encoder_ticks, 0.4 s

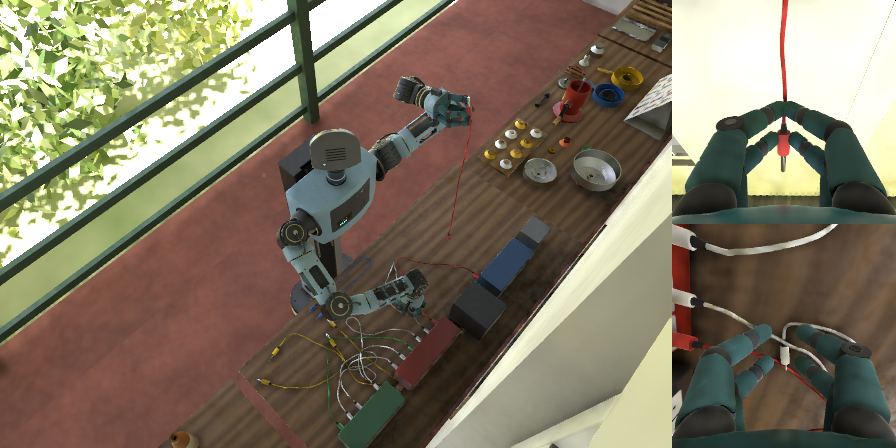R joints 64 16 -90 85 64 -84 -125, 438 -18 848, 2 -5 -100, -96 -29 0, 23, tips 19 -19 131, 19 20 131, -19 19 131, -19 -19 131. L joints 132 68 -46 126 69 -93 -40, 330 269 1590, 99 0 16, 0 100 0, 0, tips 19 5 130, 19 -4 131, -19 -12 131, -19 12 131. Torso joints 758. Base. Camera 780 -662 2594, -40 35 -85, 71 70 -5
2779,2226,1022,3019,2773,1098,624,23,19,-19,131,19,20,131,-19,19,131,-19,-19,131,3553,2818,1530,3481,2833,992,1592,0,19,5,130,19,-4,131,-19,-12,131,-19,12,131,758,0,0,2048

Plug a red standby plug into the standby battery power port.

2779,2226,1022,3019,2773,1098,624,23,19,-20,131,19,20,131,-19,20,131,-19,-20,131,3553,2818,1530,3481,2833,992,1592,0,19,-13,119,19,24,110,-19,19,112,-19,-20,112,758,0,0,2048
